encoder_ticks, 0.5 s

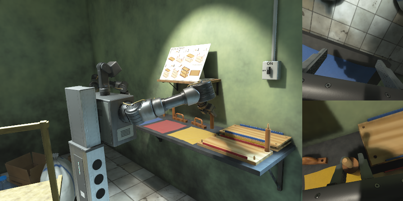R joints 116 51 -112 106 -64 -26 -28, 655 -396 949, 70 -14 -70, -20 -98 0, 25. L joints 121 47 -128 106 -71 16 144, 502 385 854, 0 0 -100, 0 100 0, 110. Torso joints 589. Base. Camera -683 -1139 1368, 69 70 -19, 70 -71 -6
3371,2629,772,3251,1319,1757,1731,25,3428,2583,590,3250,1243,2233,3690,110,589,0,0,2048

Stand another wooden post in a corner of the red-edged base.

3393,2735,774,3329,1295,1750,1711,0,3428,2584,590,3250,1243,2232,3690,110,589,0,0,2048
